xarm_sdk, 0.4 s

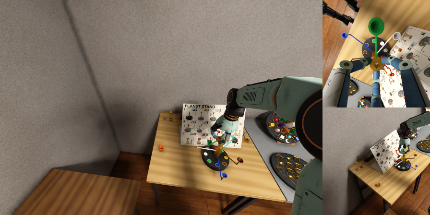R 484 -38 228, 0 1 -100, 100 8 0, 27, tips 0 -21 146, 19 11 146, -19 11 146. Base. Camera 58 221 733, 79 10 -61, 12 -99 0
arm.set_servo_cartesian([483.9, -37.6, 228.5, -179.9, -0.6, 94.6])
arm.set_gripper_position(160)
arm.move_thumb(0.0, -20.6, 146.0)
arm.move_index(18.9, 10.9, 145.9)
arm.move_middle(-18.8, 10.7, 145.9)
base.move(0.0, 0.0, 0.0)

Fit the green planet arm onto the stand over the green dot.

arm.set_servo_cartesian([505.3, -71.2, 224.2, -179.8, -0.1, 101.8])
arm.set_gripper_position(72)
arm.move_thumb(0.0, -13.2, 143.3)
arm.move_index(7.7, 4.9, 140.9)
arm.move_middle(-7.7, 4.8, 140.9)
base.move(-0.2, 0.0, 0.0)
